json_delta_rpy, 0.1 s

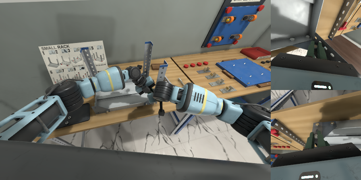R 513 -93 77, 46 -4 -88, -28 94 -19, 12. L 545 -80 79, -5 -66 -75, 24 -74 63, 12. Base. Head 5 49. Camera 142 7 575, 66 5 -75, 8 -100 0

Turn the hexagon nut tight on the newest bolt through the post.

{"right": {"position": {"x": 0.1, "y": -0.1, "z": -0.9}, "rotation": {"roll": 11.2, "pitch": 3.5, "yaw": 0.3}, "grip": 0.00}, "left": {"grip": 0.00}}
